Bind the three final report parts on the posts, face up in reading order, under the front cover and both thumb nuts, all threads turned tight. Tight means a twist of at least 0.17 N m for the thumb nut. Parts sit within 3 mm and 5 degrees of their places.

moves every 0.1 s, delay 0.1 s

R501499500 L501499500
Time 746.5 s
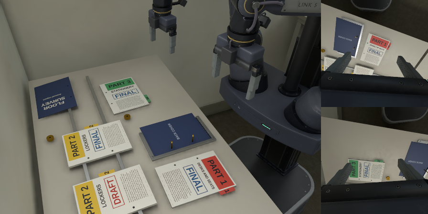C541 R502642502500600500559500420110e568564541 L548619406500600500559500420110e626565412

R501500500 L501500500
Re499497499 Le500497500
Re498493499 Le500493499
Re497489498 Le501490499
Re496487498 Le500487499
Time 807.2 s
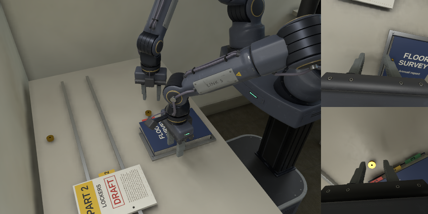C541 R489680468500600501600500497042e519563511 L514678404500600500452500588046e576574384

R457507475499474500500 L526497525500498499500
R470514479499480501500 L518498520500498500500
R483519486499488501500 L511499513
R495518494500496501500 L504499505
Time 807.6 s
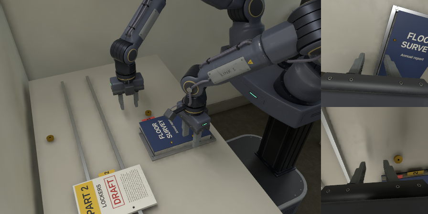C541 R470683458501600500594499535042e510579508 L526677413500600500449500586046e579567387

R501511498
hold
hold
hold
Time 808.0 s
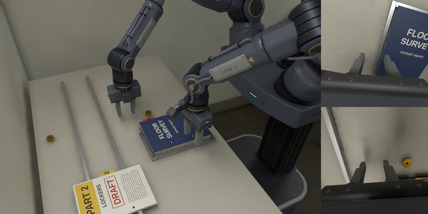C541 R469689457500600500593500538042e509583506 L526677414500600500448500586046e579567387

R501489501
R505479502
R520477506 L502499498
R537484510 L503499496500499500500
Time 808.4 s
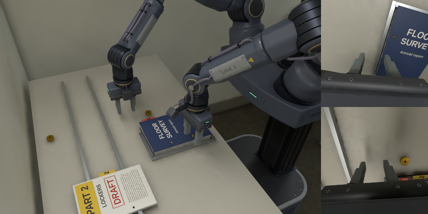C541 R469686457500600500593500538042e510580507 L526677414500600500448500586046e579567387

R544497513 L504499494500498500500
R543509513 L504500494500498500500
R528518508 L502500496
R512521503 L501499499500499500500
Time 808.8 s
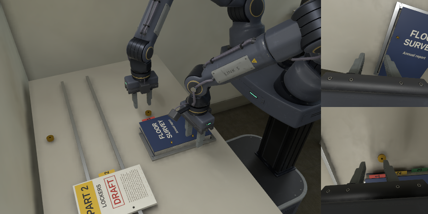C541 R486683462499600500593501538042e515569510 L528677412500600500446500584046e581566386

R503514501 L500499500
hold
hold
hold
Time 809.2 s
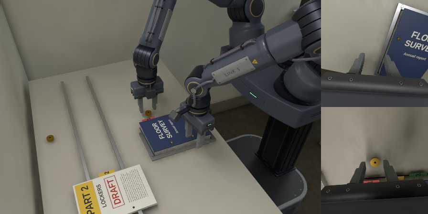C541 R489689462500600500593500538042e515571508 L528677411500600500446500584046e581566386

R501503500500499500500
R502507500
R501510500
R501509501
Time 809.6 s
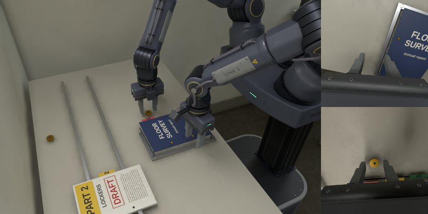C541 R489691462500600500592500539042e514572507 L528677411500600500446500584046e581566386

R501508501
R501505501499500500500
R500502500
hold
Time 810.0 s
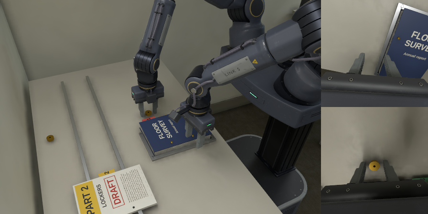C541 R489694462500600500592500539042e513574507 L528677411500600500446500584046e581566386

hold
R501499501500500500492
hold
hold
R500499500500500500492
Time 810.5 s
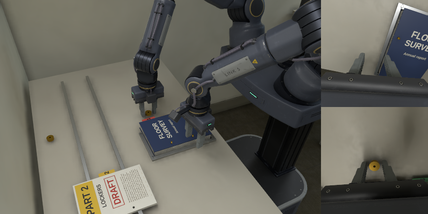C541 R489694462500600500592500539033e513575507 L528677411500600500446500584046e581566386

hold
R501499501500500500492
hold
R501499501500500500492
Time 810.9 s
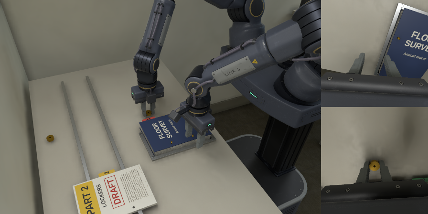C541 R489694462500600500592500539023e513575507 L528677411500600500446500584046e581566386

R500499500
hold
hold
hold
R501490501
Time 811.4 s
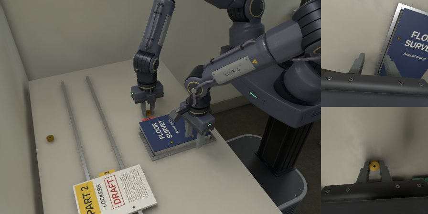C541 R489694462500600500592500539022e513575507 L528677411500600500446500584046e581566386

R502480500500499501500 L501499500
R504470497500494501500 L503499497500499500500
R509467494500486500500 L506500491500497500500
R516476488500473500500 L510500481500494500500
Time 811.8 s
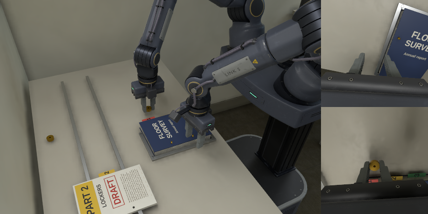C541 R489686462499600500591501542022e515570509 L528677411500600500445500584046e581566386

R523486482500460500500 L513499473500492500500
R527495479501454500500 L515499469500491500500
R526498479501454500500 L515500469500490500500
R527499480500454500500 L515500469500490500500
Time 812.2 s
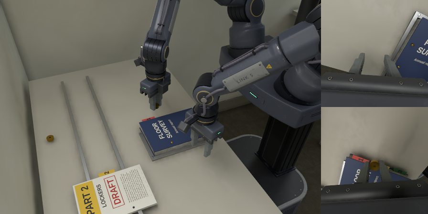C541 R498679455500600500558500582022e517567509 L533677401500600501437500577046e587565382

R526499479500453500500 L515499469499490500500
R527499479500453500500 L516499469499490500500
R526498479500453500500 L516499469500491500500e518501489
R526498480500453500500 L515499469500491500500
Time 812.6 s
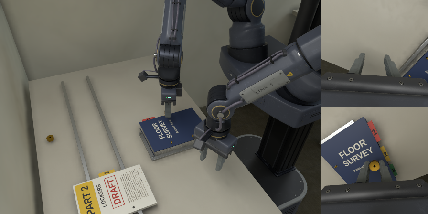C541 R509679446500600500493500600022e516570505 L539677387500600500426500567046e595564379

R526499480500453500500 L515500469500490500500
R526499480500454500500 L515500470500490500500
R526499480500455500500 L515499469499491500500
R523499482500459500500 L513499473499492500500
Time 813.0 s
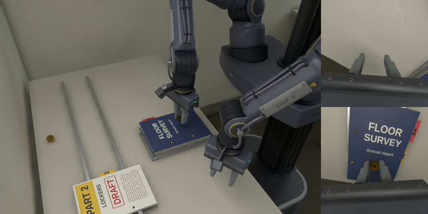C541 R520679437500600500431500572022e516574500 L545677374500600501417500556046e602564375

R518499486500467500500 L510499480500493500500
R514498490500475500500 L508499484500495500500
R511499493500482499500 L506499489500497500500
R505499497500490500500 L504499495500498500500
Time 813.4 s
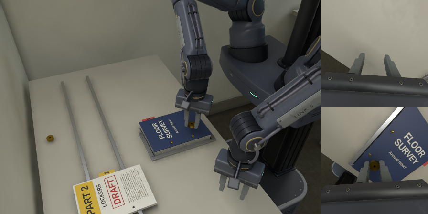C541 R528679430499600500404499529022e516577495 L550677363500600500412500547046e606564373

hold
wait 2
R501499501
hold
L500499502
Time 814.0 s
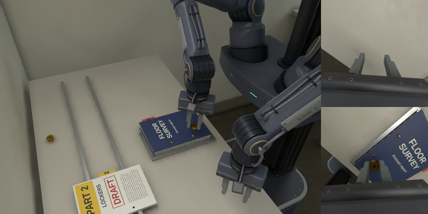C541 R529679429500600500402499521022e516578494 L551677362500600501411500546046e607565373

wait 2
L500499501
hold
R500502499
R499505496
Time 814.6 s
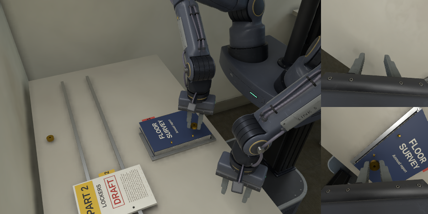C541 R529679429500600500402499521022e516578494 L550677362500600501411500546046e607565373

R499508495
R499509495
R499507497
R500506499
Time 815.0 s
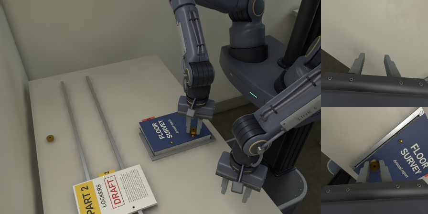C541 R529682426500600500402500521022e516581491 L550677362500600501411500546046e607565373

R500505501
R501504501
R501504501
R500504501
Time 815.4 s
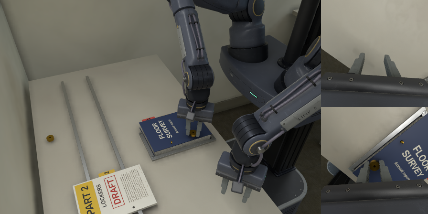C541 R529685426500600500402500521022e516582490 L550677362500600501411500546046e607565373

R500503501
hold
hold
R500501501499523500500e501500499
R500501501499547500500
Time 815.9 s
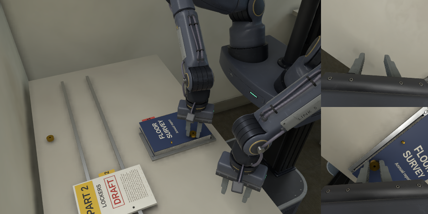C541 R529686426500600500402500521022e516583490 L551677362500600501411500546046e607565373

R500501501499558500500
R500501501499558500500
R500501501499559500500
R500501501500559500500
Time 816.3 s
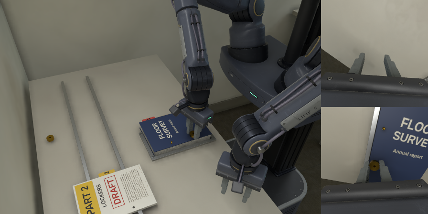C541 R529686426500600500442500582022e519579488 L551677362500600501411500546046e607565373

R500501501500559500500
R500501501499559500500
R500501501499559500500
R500501501499558500500
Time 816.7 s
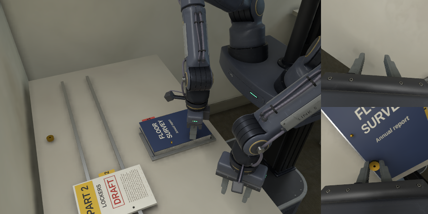C541 R529686426500600500524500597022e525574484 L551677362500600501411500546046e607565373

R500501500500559500500
R500501501500558500500
R500501501499558500500
R500501501499558500500
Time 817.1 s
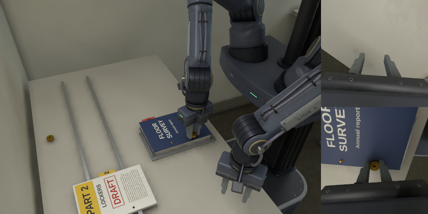C541 R529686426500600500589500546022e532570480 L551677362500600501411500546046e607565373

R500501501500558500500
R500501501500559500500
R500501501500559500500
R500501501500559500500
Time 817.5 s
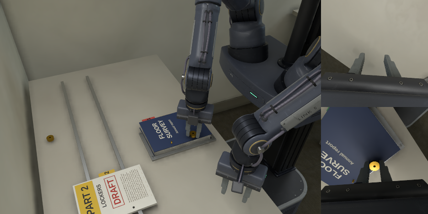C541 R529686426500600500593499464022e540567476 L551677362500600501411500546046e607565373

R500501501500559500500
R500501501500559500500
R501501501499557500500
R501501501499558500500
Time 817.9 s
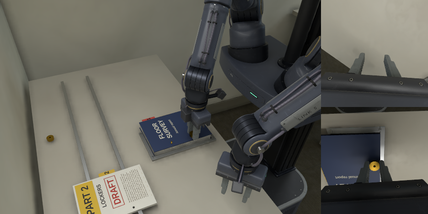C541 R529686426500600500535500406022e549565471 L551677362500600501411500546046e607565373

R501501501500559500500
R501501502500559500500
R501501502500560500500
R501501502500558500500
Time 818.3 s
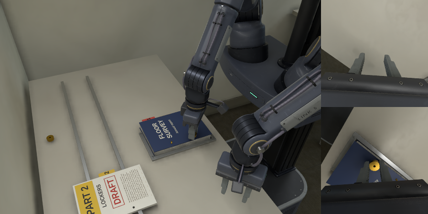C541 R529686426500600500452500412022e558566466 L550677362500600501411500546046e607565373

R501501502500558500500
R501501502500559500500
R501501502500559500500
R501501502500556500513
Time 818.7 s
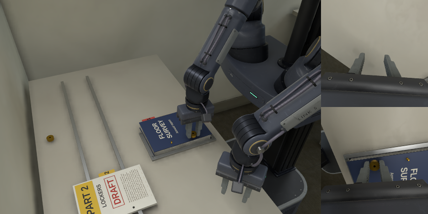C541 R529686426500600500402500478022e567568461 L551677362500600501411500546046e607565373

R501501501500544500500
R501501501500528500500
R501501501500514500500
hold
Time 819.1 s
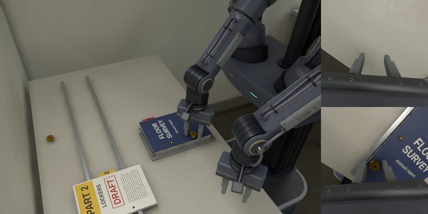C541 R529686426500600500408500540035e574571458 L550677362500600501411500546046e607565373

R500499501500501500500
R500499501
hold
hold
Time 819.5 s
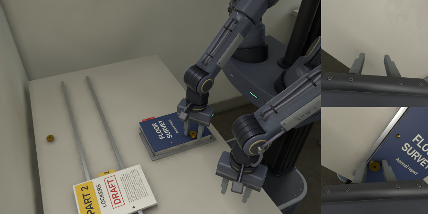C541 R529686426500600500410500544035e574572458 L550677362500600501411500546046e607565373

hold
hold
R501499502
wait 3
R500500501500476500500
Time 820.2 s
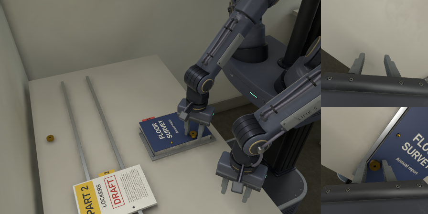C541 R529686426500600500410500544035e574571458 L550677362500600501411500546046e607565373

R500500501500452500500
R499499501500441500500
R500498501500441500500
R500499501499442500500
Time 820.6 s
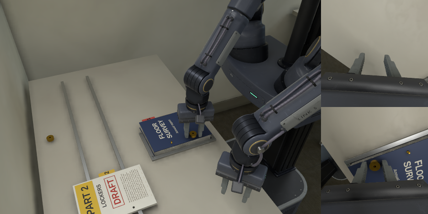C541 R529686427500600500402500479035e568569461 L550677362500600501411500546046e607565373

R501499501499441500500
R500499501500441500500
R500499501500440500500
R500499501500441500500
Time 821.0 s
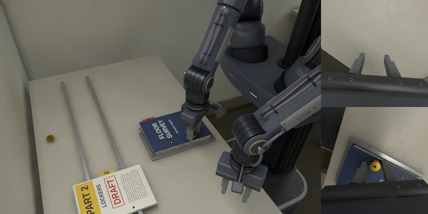C541 R529686426500600500454500411035e559566465 L550677362500600501411500546046e607565373

R501500501500443500500
R501500501500441500500
R500499501500441500500
R500499501500442500500
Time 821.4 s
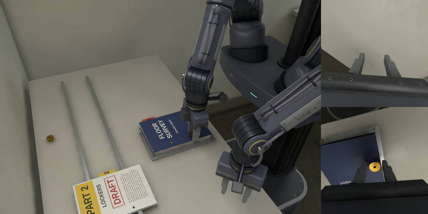C541 R529686426500600500538500407035e550566470 L550677362500600501411500546046e607565373

R500499501500442500500
R501499501500440501500
R501499501500441501500
R501500501500442500500
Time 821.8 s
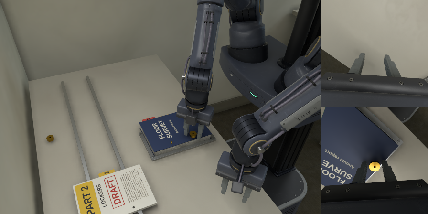C541 R529686426500600500595500469035e541567475 L550677362500600501411500546046e607565373

R500500501500442500500
R500500501500440500500
R500499502500441500500
R500499501500441500500
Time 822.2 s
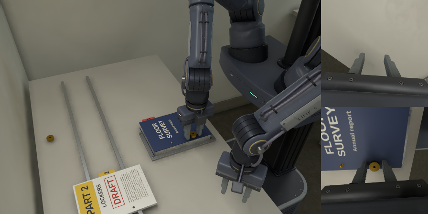C541 R529686426500600500585500552035e533570480 L550677362500600501411500546046e607565373

R501499501500442500500
R501500501500442501500
R501500501500441501500
R501500501500440500500
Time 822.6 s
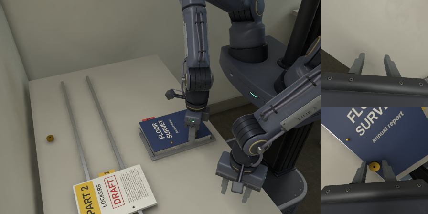C541 R529686426500600500515500599035e525574484 L550677362500600501411500546046e607565373

R500499501500442500500
R500499501500441500500
R500499502500441500500
R500500501500441500500
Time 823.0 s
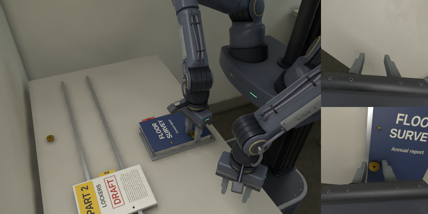C541 R529686426500600500435500576035e520579488 L550677362500600501411500546046e607565373

R501500501500444500492
R501499501500458500500
R501499501500473500500
R500499501500486500500
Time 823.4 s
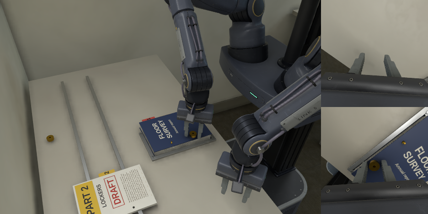C541 R529686426500600500401500515027e516584490 L550677362500600501411500546046e607565373

R500499501500496500492
hold
R500499501499500500492
hold
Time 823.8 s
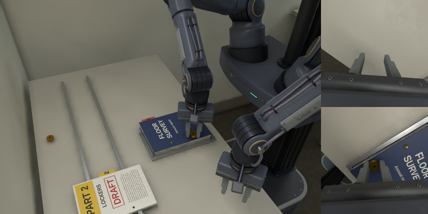C541 R529686426500600500400500507024e515585491 L551677362500600501411500546046e607565373

hold
R500500501500525500500e502498498
R500500501500550500500
R500500501500560500500
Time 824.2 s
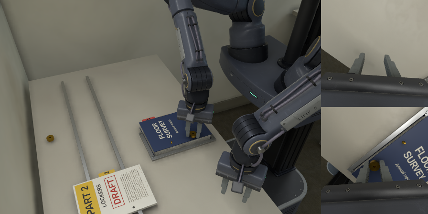C541 R529686426500600500405501531024e515584491 L551677362500600501411500546046e607565373

R500500501500560500500
R500500501500560500500
R500500501500560500500
R500500501500560500500
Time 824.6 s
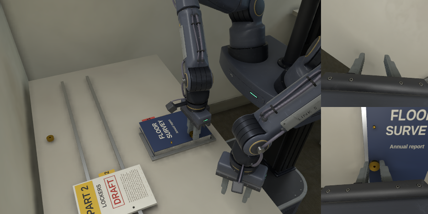C541 R529686426500600500463500593024e520579487 L551677362500600501411500546046e607565373

R500500502500562500500
R500500502500560500500
R500500502500561500500
R500500502500561500500
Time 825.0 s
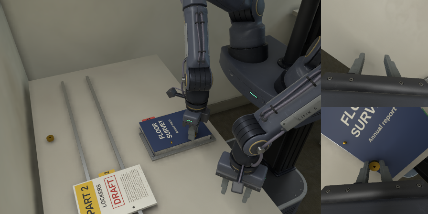C541 R529686426501600500549500587024e526573483 L551677362500600501411500546046e607565373

R500500502500561500500
R500500502500559500500
R500500502501560500500
R501500502501560500500
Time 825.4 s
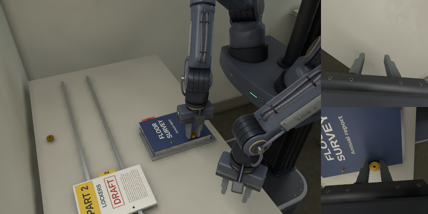C541 R529686426500600499599500516024e534569479 L551677362500600501411500546046e607565373

R501500502500561500500
R501500502500560500500
R501500502500559500500
R501500502500561500500
